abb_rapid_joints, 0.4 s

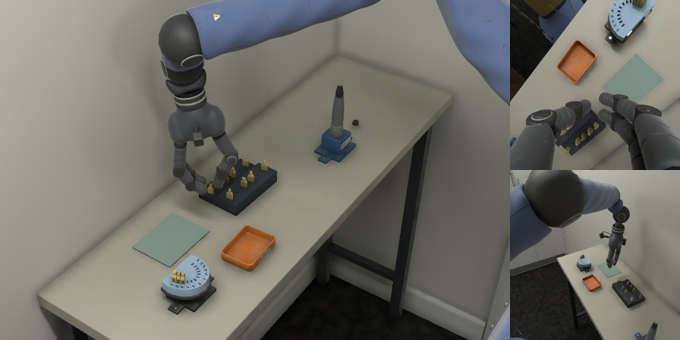R joints 121 5 -124 80 -73 43 106, 812 37 126, -16 -6 -99, 59 79 -14, 11, tips 0 -18 177, 15 16 178, -15 17 178. Torso joints 571. Base. Camera -181 795 1126, 59 -52 -62, -67 -75 0
MoveAbsJ [121.2,4.8,-123.6,80.2,-73.0,42.7,106.1], vmax, fine, tool0;
g_MoveTo 11.4;
Set_thumb [0.0,-17.7,176.6];
Set_index [15.2,15.8,177.6];
Set_middle [-15.2,16.6,178.2];
Set_torso [571.3];
Set_base [0.0,0.0,0.0];

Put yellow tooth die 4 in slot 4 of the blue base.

MoveAbsJ [118.5,11.3,-124.2,75.6,-72.0,43.0,125.7], vmax, fine, tool0;
g_MoveTo 11.1;
Set_thumb [0.0,-17.5,176.5];
Set_index [15.2,15.7,177.6];
Set_middle [-15.2,16.0,177.8];
Set_base [-0.1,0.2,0.0];
